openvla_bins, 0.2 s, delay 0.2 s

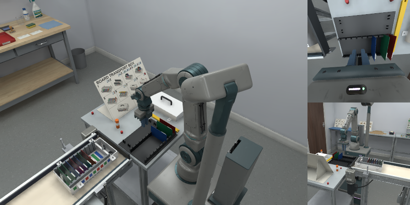R -51 120 1287, 0 77 64, 65 -48 58, 15. Base. Camera 1090, -1 -76 -65

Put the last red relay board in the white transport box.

161 118 149 129 128 128 34 128 128 128
